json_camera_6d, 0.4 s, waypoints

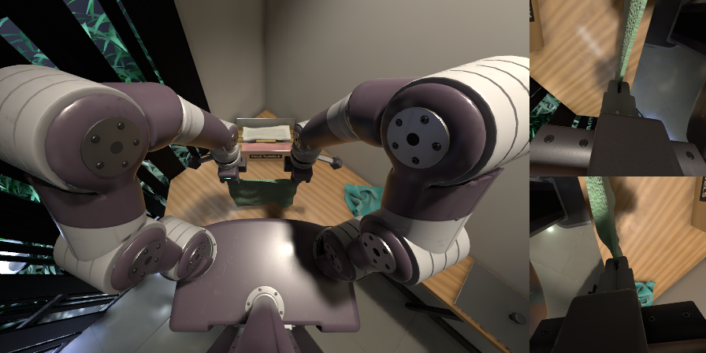R 99 8 631, -1 45 89, 0 -89 45, 5. L -97 10 630, 0 45 89, -1 89 -45, 3. Base. Head 0 63. Camera 1660, 0 -45 -89
{"right": {"position": [0.099, 0.008, 0.631], "rotation": [-1.000, -0.008, -0.007, 0.004, -0.895, 0.446], "gripper": 0.005}, "left": {"position": [-0.097, 0.010, 0.630], "rotation": [1.000, 0.005, -0.004, -0.006, 0.893, -0.449], "gripper": 0.003}, "base": [0.000, 0.000, 0.000], "head": [0.003, 1.098]}

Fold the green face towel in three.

{"right": {"position": [0.098, 0.008, 0.631], "rotation": [-1.000, -0.007, -0.002, 0.005, -0.895, 0.445], "gripper": 0.000}, "left": {"position": [-0.098, 0.011, 0.631], "rotation": [1.000, 0.006, -0.002, -0.006, 0.892, -0.451], "gripper": 0.003}, "base": [0.001, 0.000, 0.000], "head": [0.018, 1.095]}
